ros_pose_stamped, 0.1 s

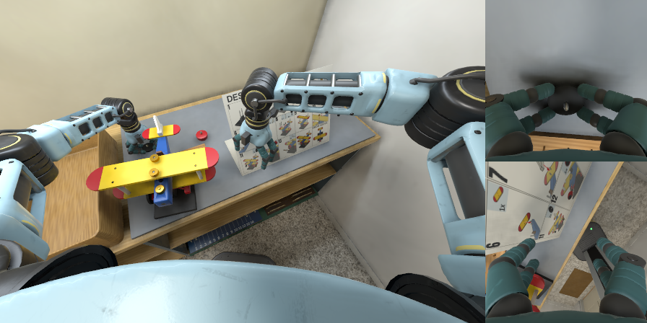R 439 -4 164, 0 0 -100, -59 -81 0, 88, tips 18 -52 131, 19 52 131, -19 52 131, -19 -52 131. L 536 445 5, 0 -1 -100, 60 -80 1, 26, tips 19 21 107, 19 -21 109, -19 -22 109, -19 22 109. Base. Head 5 57. Camera 124 7 602, 54 4 -84, 8 -100 0
right_pose: {position: {x: 0.4391, y: -0.0038, z: 0.1639}, orientation: {x: -0.950, y: 0.312, z: 0.000, w: 0.001}}
right_gripper: {position: 0.0883}
right_thumb: {thumb_x: 0.0185, thumb_y: -0.0523, thumb_z: 0.1310}
right_index: {index_x: 0.0186, index_y: 0.0523, index_z: 0.1310}
right_middle: {middle_x: -0.0186, middle_y: 0.0522, middle_z: 0.1309}
right_ring: {ring_x: -0.0186, ring_y: -0.0525, ring_z: 0.1314}
left_pose: {position: {x: 0.5363, y: 0.4445, z: 0.0052}, orientation: {x: 0.950, y: 0.314, z: -0.001, w: 0.004}}
left_gripper: {position: 0.0262}
left_thumb: {thumb_x: 0.0186, thumb_y: 0.0209, thumb_z: 0.1075}
left_index: {index_x: 0.0186, index_y: -0.0215, index_z: 0.1087}
left_middle: {middle_x: -0.0186, middle_y: -0.0219, middle_z: 0.1088}
left_ring: {ring_x: -0.0186, ring_y: 0.0223, ring_z: 0.1093}
base: {forward: 0.0000, left: 0.0000, turn_left: 0.000}
head: {pan: 0.080, tilt: 0.998}

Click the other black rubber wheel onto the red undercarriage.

right_pose: {position: {x: 0.4392, y: -0.0037, z: 0.1638}, orientation: {x: -0.950, y: 0.312, z: 0.000, w: 0.001}}
right_gripper: {position: 0.0877}
right_thumb: {thumb_x: 0.0184, thumb_y: -0.0521, thumb_z: 0.1310}
right_index: {index_x: 0.0186, index_y: 0.0518, index_z: 0.1308}
right_middle: {middle_x: -0.0186, middle_y: 0.0518, middle_z: 0.1310}
right_ring: {ring_x: -0.0186, ring_y: -0.0521, ring_z: 0.1314}
left_pose: {position: {x: 0.5367, y: 0.4445, z: 0.0209}, orientation: {x: 0.950, y: 0.313, z: -0.001, w: 0.003}}
left_gripper: {position: 0.0114}
left_thumb: {thumb_x: 0.0186, thumb_y: 0.0106, thumb_z: 0.1012}
left_index: {index_x: 0.0186, index_y: -0.0043, index_z: 0.0970}
left_middle: {middle_x: -0.0186, middle_y: -0.0038, middle_z: 0.0962}
left_ring: {ring_x: -0.0186, ring_y: 0.0041, ring_z: 0.0963}
base: {forward: 0.0000, left: 0.0001, turn_left: 0.000}
